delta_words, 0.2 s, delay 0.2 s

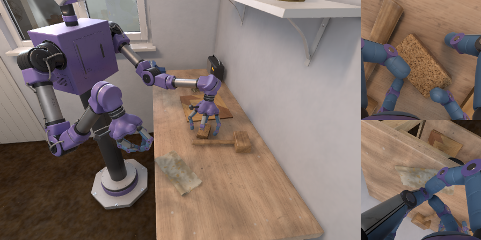R -163 596 525, 38 90 -22, 30 11 95, 0, tips 0 17 168, 22 1 153, -1 33 162, -23 1 153. L 140 728 820, -11 95 -29, -95 -2 30, 114, tips 0 66 179, 34 0 132, -1 -68 185, -35 0 133. Camera 754, 1 63 78, 100 -1 0

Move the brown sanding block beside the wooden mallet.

R right 0 open 15t500482511i512499480m500501469r489499479 L left 1 down 2 tipaway 0 close 19t500500500i500500500m506518498r500500500
